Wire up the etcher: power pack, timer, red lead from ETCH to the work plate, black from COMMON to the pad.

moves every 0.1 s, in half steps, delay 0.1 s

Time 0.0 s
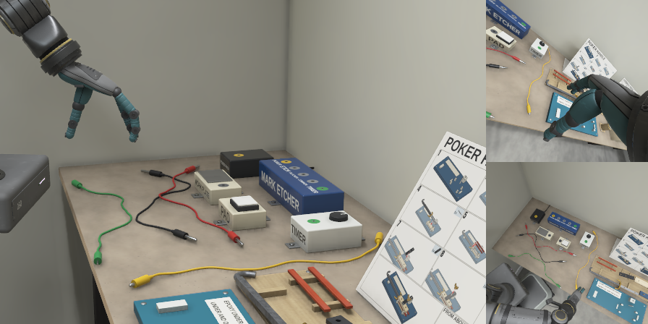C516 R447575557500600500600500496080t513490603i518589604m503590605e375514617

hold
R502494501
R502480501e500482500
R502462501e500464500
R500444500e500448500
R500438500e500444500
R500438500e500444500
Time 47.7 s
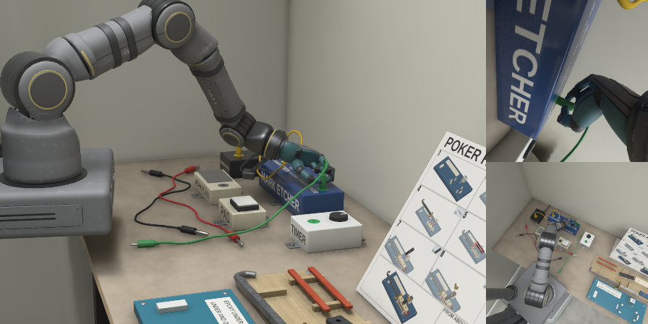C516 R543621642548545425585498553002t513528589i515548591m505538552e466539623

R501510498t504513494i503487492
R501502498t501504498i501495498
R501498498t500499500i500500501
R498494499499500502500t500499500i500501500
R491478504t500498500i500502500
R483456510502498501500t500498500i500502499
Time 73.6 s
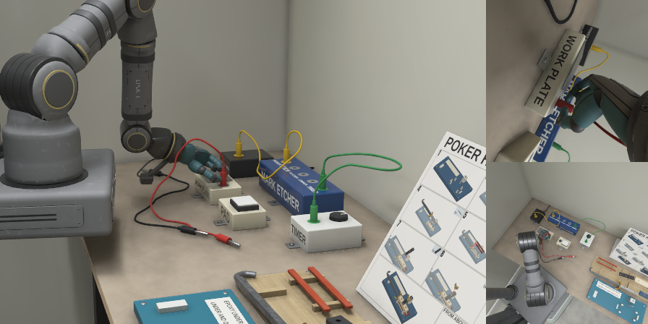C516 R491627668579550465539503592007t513525590i515550591m506538553e447526633

R431450573496482514500t499489501i498515500m500500505
R440440571491466527500t500492501m500500505
R454434556489452534500i499506500m500500505
R465434540487446536500
R472434522487446534500m500499503
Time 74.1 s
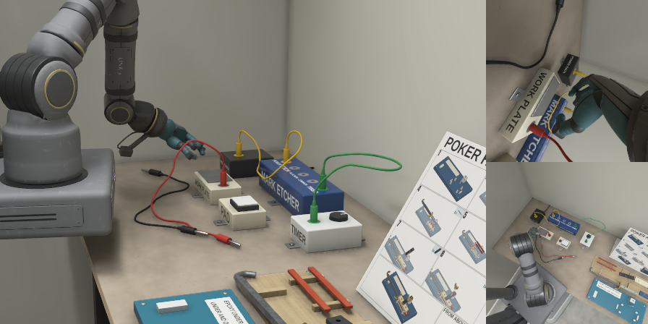C516 R478617682577558475524510596027t512512591i513566591m506537559e441517629

R477434508488448532500
R483436495489450528500
R487440486487452526500
R492448477488458522500
R494456474489462520500
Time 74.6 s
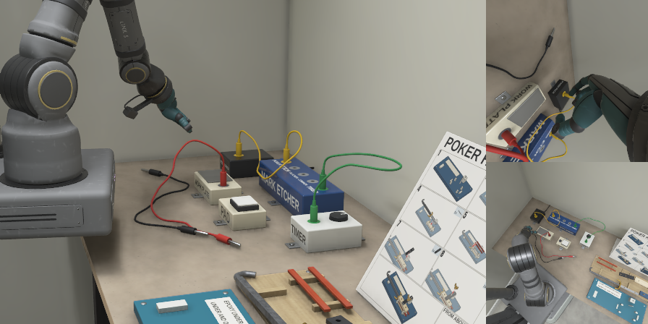C516 R472605685569573496484520597027t513512591i513567591m506536562e434504612

R495458470489464518500
R496458466489462518500
R498458452485458517500
R503462433479454517500
R508470413473446516500
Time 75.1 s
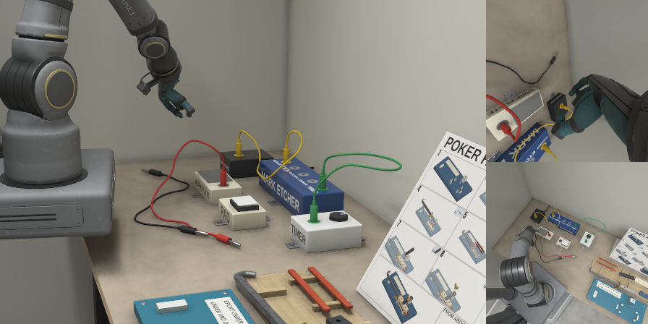C516 R471596680558581508455524586027t513512591i513567591m506536562e426499604

R512482398467442516500
R519498389463440513500
R524514386458440512500e514502510
R528526385452442510500
R529536388448444509500
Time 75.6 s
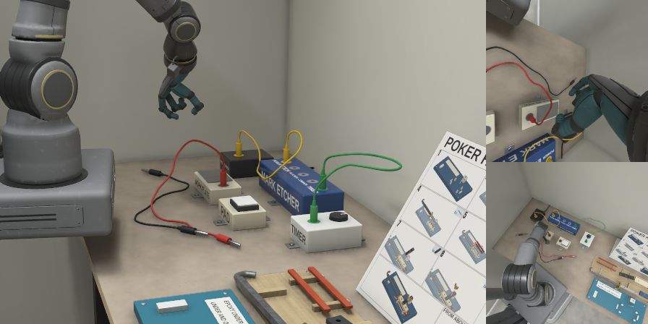C516 R473593660546588510423533555027t513512591i513567591m506536562e425498599

R533544391446446509500
R534550395446446509500
R534554401446446511500
R535558406445448513500
R533562412445448514500
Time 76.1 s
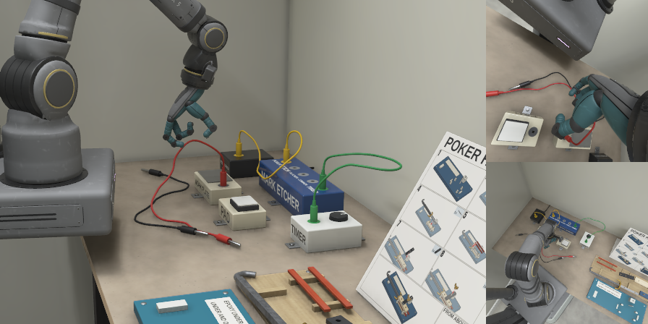C516 R478601637539592494408539507027t513512591i513567591m506536562e432501607

R532566417446448515500
R528570425448448517500
R526572430449448520500
R524570438453450521500e541574573
R524568446458454520500
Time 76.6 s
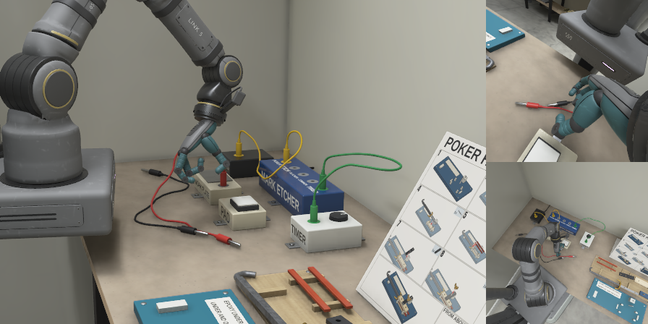C516 R485615620534590472411522460027t513512591i513567591m506536562e443512620

R522562454467462516500
R520556462477474510500
R515542473
R508526484
R504510493
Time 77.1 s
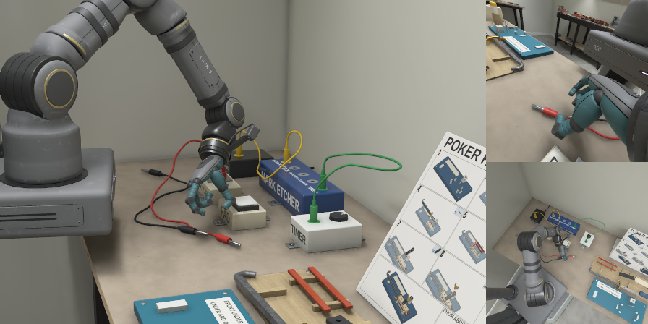C516 R489627610533586460423500437027t513512591i513567591m506536562e450525631

R501502496500500500500
hold
hold
R506512491503496503500t500503500i500497501
R515526483507492506500t501505500i501495501e527508482
R518540480512490509500t501505500i501495500e540512473
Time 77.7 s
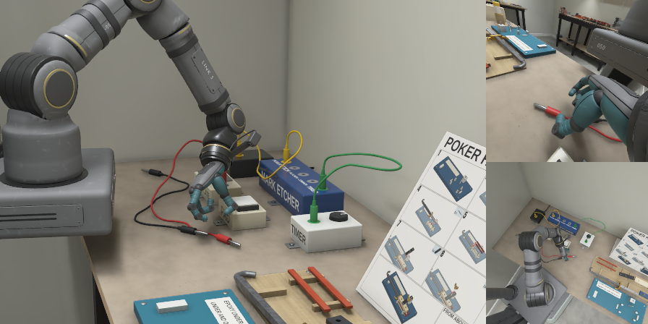C516 R490629609533586461424500435025t513513591i513566592m506536562e451526631

R515546481512490509500i501495500e544514468
R509542488511492507500i500495500e535516476
R504536493e527518484
R503524497t500498499i500498499e519514491
R501516498t500506498i501492497m500500499e515510491
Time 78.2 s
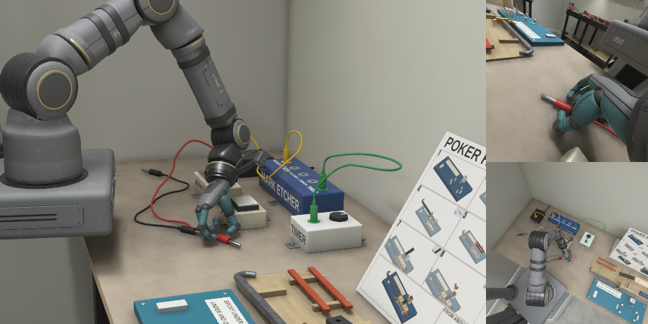C516 R492638606530590468427500431017t514517591i514558592m506536562e458530626

Rt500504500i500500499m500500501
Rt500504499i500496499m500500499
Rt500500501i499504502m500500501
hold
hold
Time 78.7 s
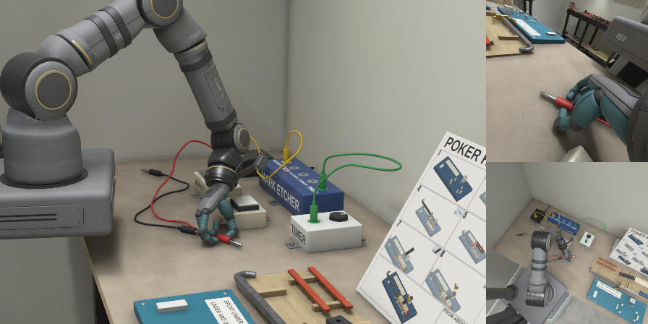C516 R492640606530590469428500431013t514521590i514556591m506536562e460531625

Ri500501500
Rt500502500i500498500
R502500499t501505500i501495500
R504502499i501495500
Ri501495500
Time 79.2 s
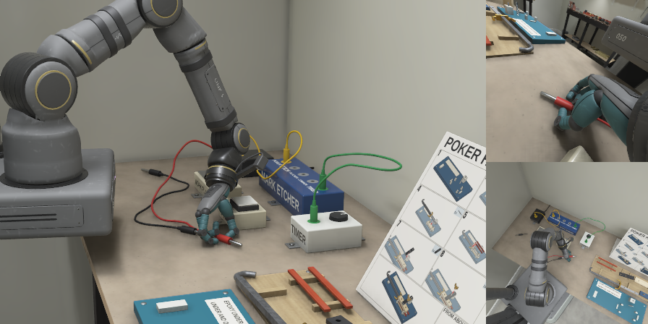C516 R492640606530590469427500431011t514522591i514556592m506536562e460531625

Rt500502500i500495500
Ri500495500
Rt500497500i501495500
Rt500500499i500498499
Rt501508496i502493495m500500498
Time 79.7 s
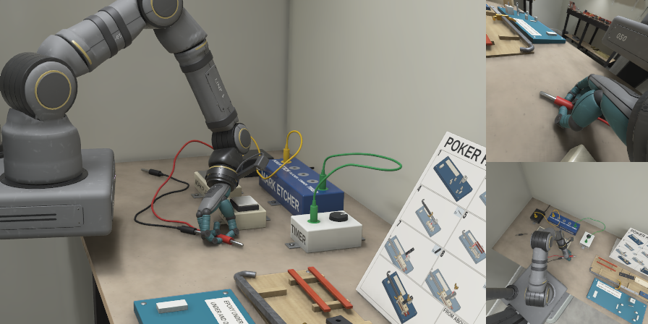C516 R493640606530590469427501431006t514524591i515549592m506536562e460531625

Rt502515493i503488492m500500497
Rt502517492i503486491
R501498498t501511496i502491495m500500497
R501486498t501510496i502491496
R500464500t501507497i501493497m500500497
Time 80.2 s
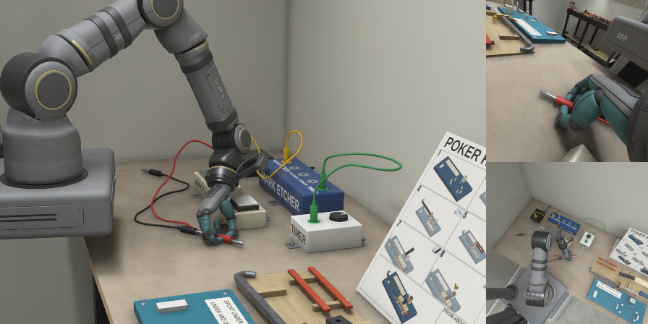C516 R493640606530590469427500431002t515527590i516547591m506537559e460531625

R497434505505504497500
R492404514512514493500m500500497
R486386529521524485500
R480376544526532478500t501508497i502492496m500500498
R478380560532538471500t501510496i502490495m500501498
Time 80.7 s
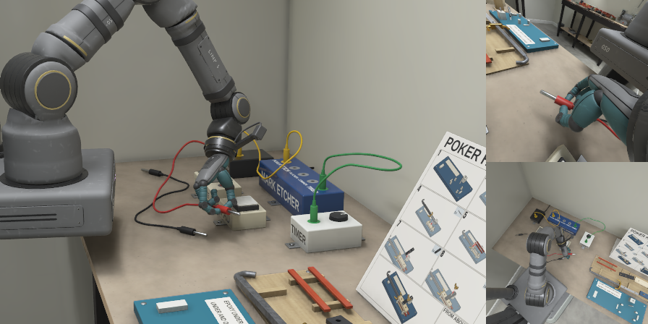C516 R491624610533590473422510438003t515527590i515548591m506537555e455520620

R479388573536544464500t501512494i502489493
R483402580538546458500t502514493i502487491
R488416586537546454500t502515492i502486490
R494430587537546452500t503517491i503485489
R500440587537544452500t502513494i502488493m500500499
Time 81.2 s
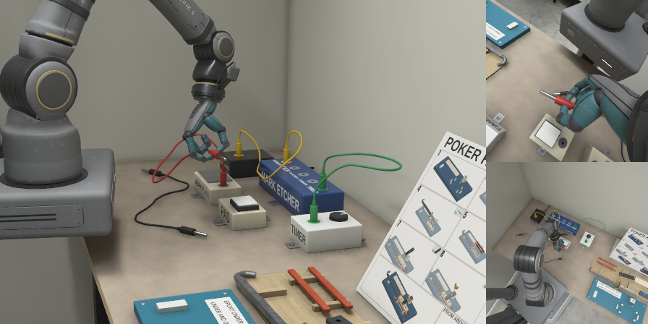C516 R488602626551584482416545470002t514527589i516547591m506538553e438504608

R508448587540542450500t502508497i502492496
R517456587540538449500t501507498i501493497
R523462587543534447500t502509496i501491495
R531468589545530448500t502511495i501489493
R539474589548526451500t503513494i502488492
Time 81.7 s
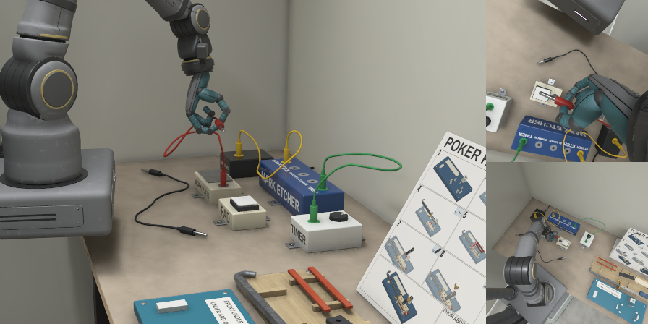C516 R491592644575565485436576509003t515527590i517548592m506538552e429500604

R548480587551520453500t502514493i502486491
R556488585556514459500t502516491i503485490
R566494581561508464500t502517491
R569502576565500474500
R570508566564494484500
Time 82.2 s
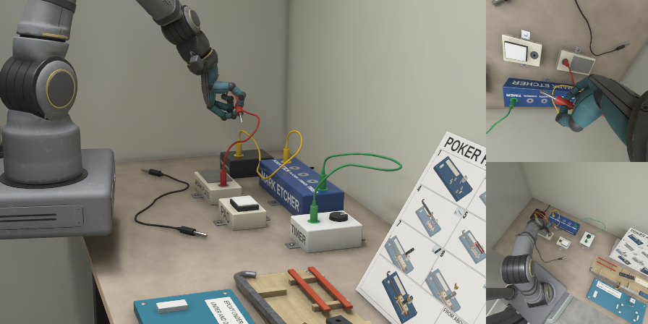C516 R503588663590543495464581547002t515527590i516547591m506538552e428500606

R568514557564488492500
R568518547564486500500
R568524541564482507500
R568528534565482513500
R565534529565480519500
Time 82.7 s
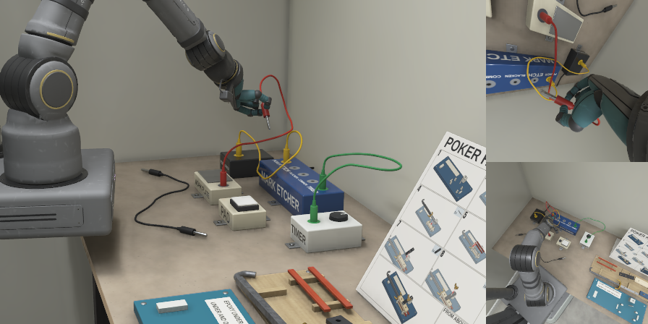C516 R516591676591537520462553576002t515528590i516547591m506538552e437504611

R560542524566480525500
R553550518563480529500
R545554512558482530500
R535556507547486525500
R524558502531490516500
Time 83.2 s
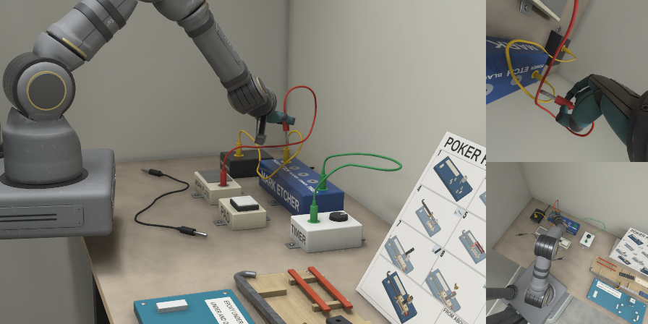C516 R527600682579537548446508584002t515528590i516547591m506538552e458518611

R515548500t503514493i503486491
R507532498t502510495i501490494
Rt502506497i501493496
hold
Rt501507497
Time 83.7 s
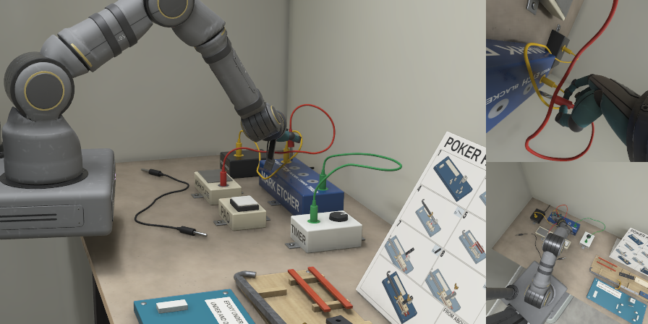C516 R529607682576536554443497582003t516527590i518547592m506538552e466528611

hold
hold
hold
hold
hold
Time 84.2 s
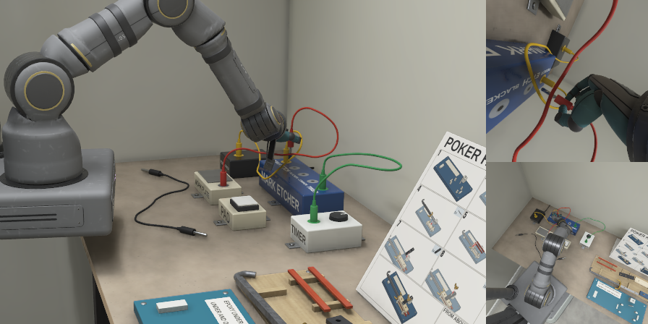C516 R529607682576536554443497582003t516526590i515547591m506538552e466528611

hold
hold
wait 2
R501508498499500498500
R502516499497500495500
R506522500498500493500
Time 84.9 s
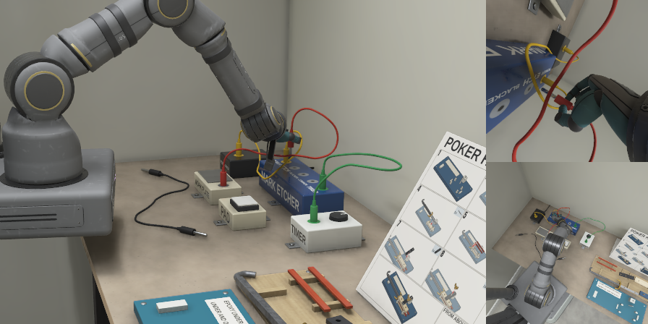C516 R529608682576536554443498582003t516526590i515547591m506538552e466528611

R509520498498500493500
R511512499
R511508499
R509508498
R505512497
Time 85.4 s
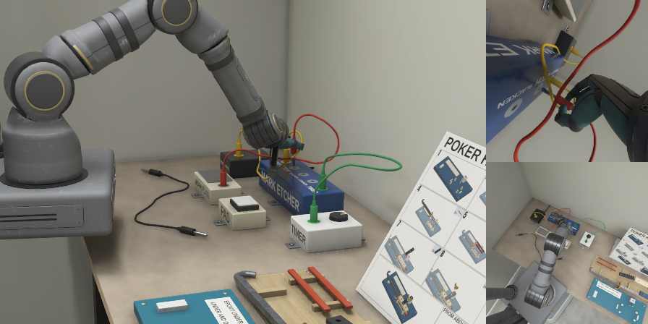C516 R531611682577534554443501582003t516526590i515547591m506538552e468531612

R502516499
R501516498
hold
R501504498
Rt500509497i502491496
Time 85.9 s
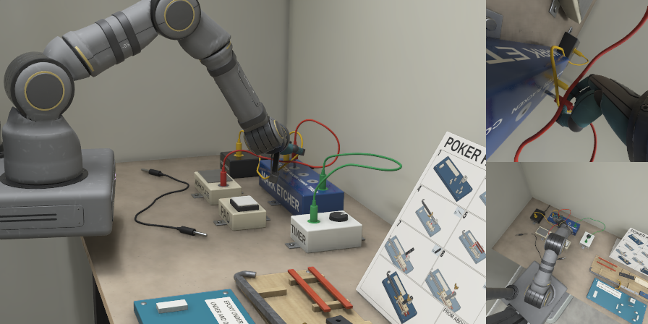C516 R532614682577534554443501582003t516526590i515547591m506538552e469533613

hold
hold
R501506498
R501512498t500511495i501488493
R501518498t500513494i501487492
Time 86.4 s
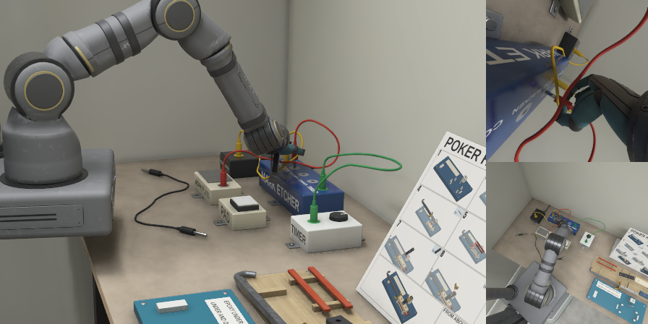C516 R532614682577534554443501582003t516527590i517548592m506538552e469534613

R501520498t501515493i502485491
R501522498t502517491i504484489
R502522499t502518490i504482488
R501522498t502519490i504482487
R501526498
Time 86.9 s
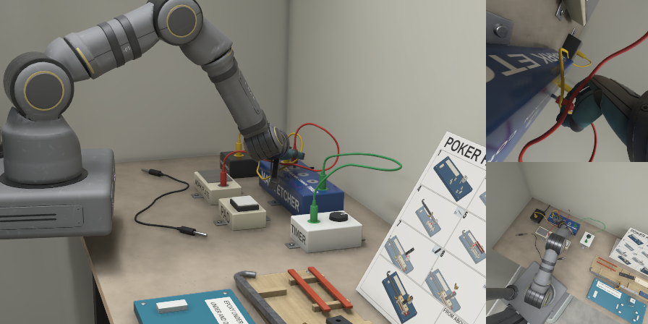C516 R532617683577533554443501582002t514528590i515548592m506538552e470536613

R501528498t504518490
R501530498
R501530498
R501532498
hold
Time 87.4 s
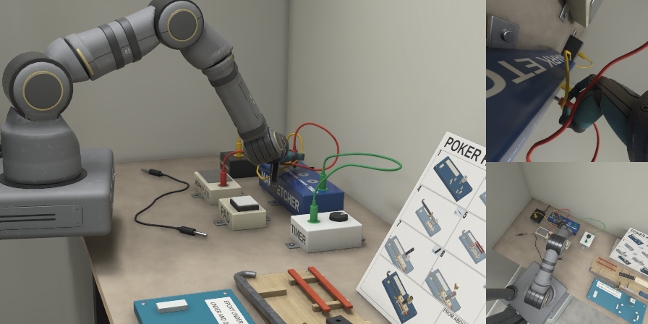C516 R531619683578533554443500582002t509528589i515548592m506538552e471538614

hold
hold
R502512499i504482488
R501502498t507513494i503488492m500500502
R501498498t506502500i501499498m500499505
R501498498t505495502i499508499m500497507
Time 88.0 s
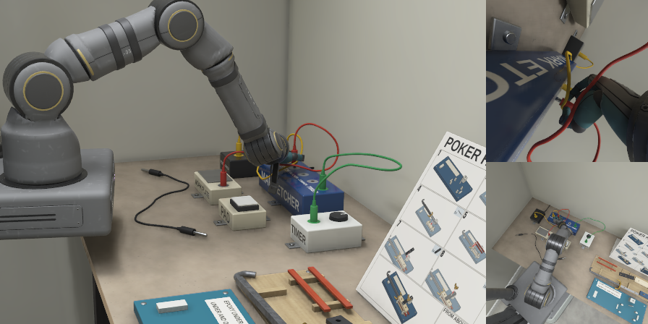C516 R531619683577533554443500582002t509528589i515548592m506538553e471538614

R502500499498500499500t504493503i499509500m500499507
Rt503494502i499509500m499500505
Rt501497500i499504501m500500502
Rt500500499i500501500m500501502
Ri500499500m500501502
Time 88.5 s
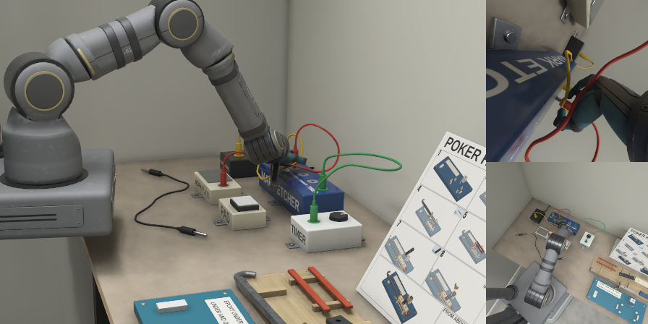C516 R532619682577534553443501582013t515521591i514558592m505536561e471537614

hold
R500492500499500504500m499501503
R500482500495502511500
R498472499492502516500m500501502
R498468499489502520500t500501499
R499470498489500518500
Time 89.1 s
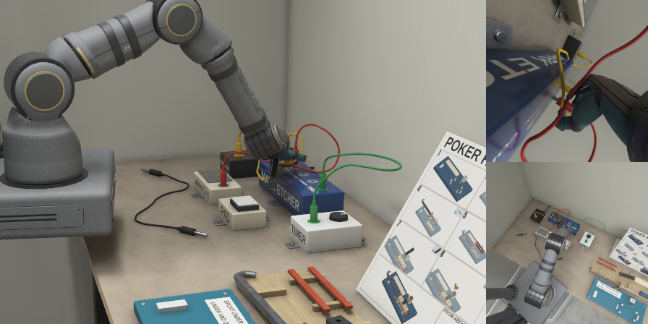C516 R531617683576538552443500582013t514522591i514557591m505537563e469535613

R499474498m500500499
R501482498m500499499
R501490498
R501496498
hold
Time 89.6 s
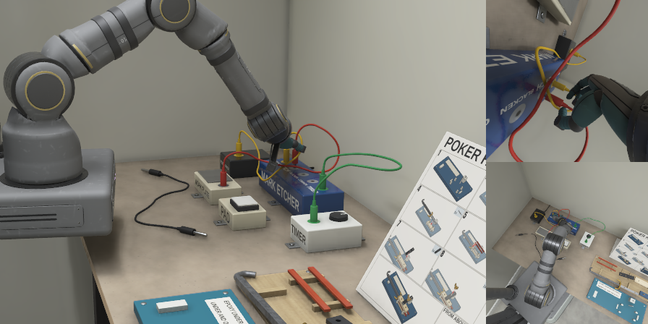C516 R531613682573547550443500582012t514523590i514557591m505537563e467530613

hold
Rt500504500i500495500
hold
Ri501495500
Ri501495500
Rt500502500i500495500
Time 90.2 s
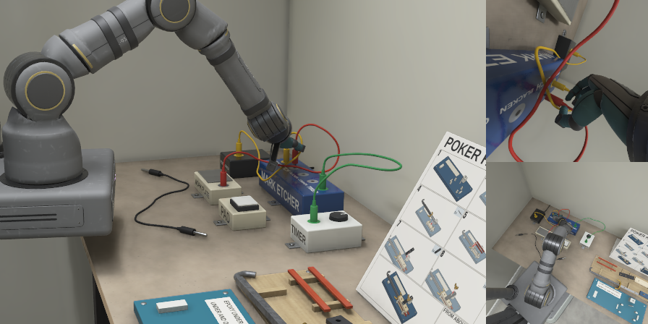C516 R531613682573547550443500582005t514526590i515552592m505536563e467530613

Ri500495500
Rt500502500i500495500
Rt500502501i500495500
Rt500503500i501495499
Rt500504500i500500499
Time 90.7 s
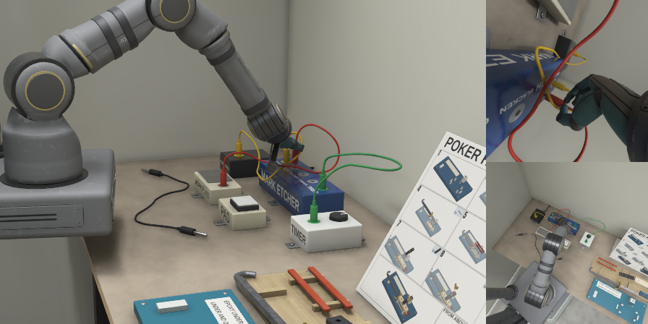C516 R531613682573547550443500582000t514529591i516545592m505536563e467530613

Rt500501499i500498499m500500499
Rt501502498i501497498m500500498
Rt501501499m500500497
Rt501503499i501496499m500500497
Rt500503499m500500497
Ri500496498m500500497
R501500498t500505498i500495497
Rm500500497
Rt501504498i501496498
Rt501503498i501497498
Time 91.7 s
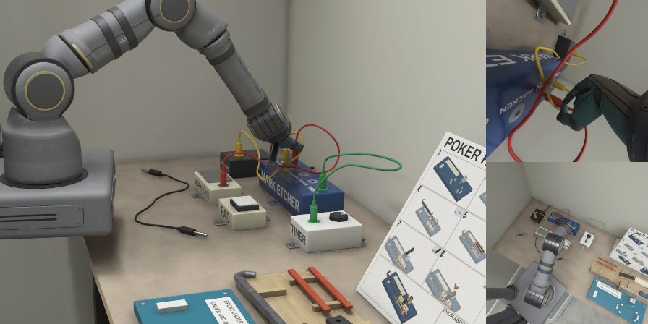C516 R531613682573547550443500582000t514529590i516544592m505536556e467530613

Rm500501499
Rm500501500
hold
R501502498t500504498i500496498
R501504498m500500499
R501510498t501505498i501495497
R501516498t501506498i501494497m500500498
R501522498t501507497
R501526498t501508497i501493496
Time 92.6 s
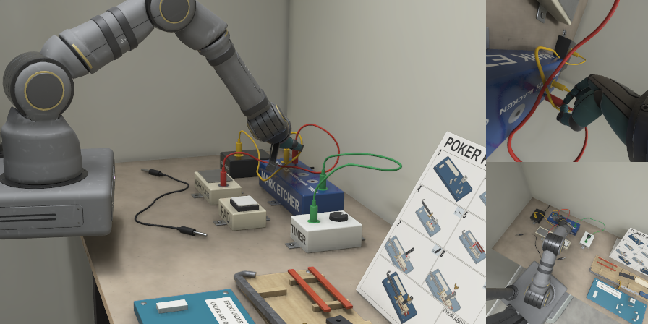C516 R531613682573546551443500582000t514529590i516544592m505537554e467530613

R502526499t502509496i502491495
Rt502510495
hold
Rm500501500
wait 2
Rt502511495i502489494
hold
R502514499t502511494
R502518499i502489493
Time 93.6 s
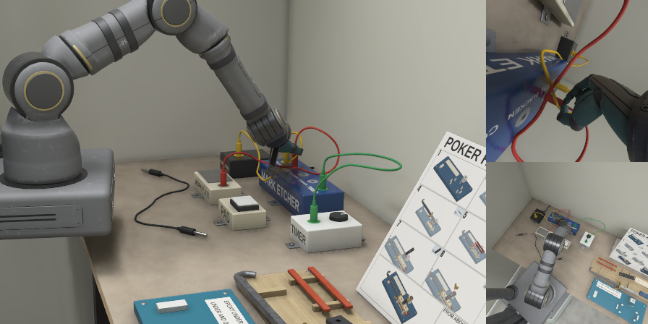C516 R531615682573546550443500582000t514530590i516544592m505538553e468532613

hold
hold
hold
R502506499t501509496i501492495
R501500498t500499500i499504499m500499504
